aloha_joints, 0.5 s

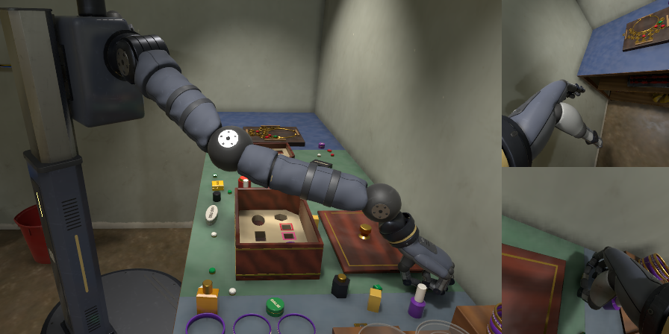R joints 4 61 28 33 48 -41 0, 303 -882 782, 2 -5 -100, 49 -87 5, 2, tips 18 34 106, 19 57 108, 6 43 70, -10 40 62, -21 39 55. L joints -5 66 38 129 72 -96 23, 397 413 1063, 0 0 -100, -100 0 0, 96, tips 15 12 123, 21 -106 124, 4 -106 125, -13 -107 122, -28 -104 102. Torso joints 686. Base. Camera -352 -1050 1290, 64 67 -39, 73 -68 2
[-0.085, 1.147, 0.657, 2.259, 1.255, -1.677, 0.397, 1.00, 0.015, 0.012, 0.123, 0.021, -0.106, 0.124, 0.004, -0.106, 0.125, -0.013, -0.107, 0.122, -0.028, -0.104, 0.102, 0.064, 1.059, 0.496, 0.569, 0.840, -0.714, -0.003, 0.02, 0.018, 0.034, 0.106, 0.019, 0.057, 0.108, 0.006, 0.043, 0.070, -0.010, 0.040, 0.062, -0.021, 0.039, 0.055, 0.686, 0.000, 0.000, 0.000]

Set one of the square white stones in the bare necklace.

[-0.085, 1.146, 0.656, 2.259, 1.254, -1.676, 0.397, 1.00, 0.015, 0.012, 0.123, 0.021, -0.106, 0.124, 0.004, -0.106, 0.125, -0.013, -0.107, 0.122, -0.028, -0.104, 0.102, -0.317, 1.002, 0.675, 1.196, 0.745, -0.956, 0.349, 0.00, 0.018, 0.036, 0.104, 0.020, 0.052, 0.106, 0.006, 0.043, 0.065, -0.010, 0.041, 0.057, -0.021, 0.040, 0.052, 0.686, 0.000, 0.000, 0.000]
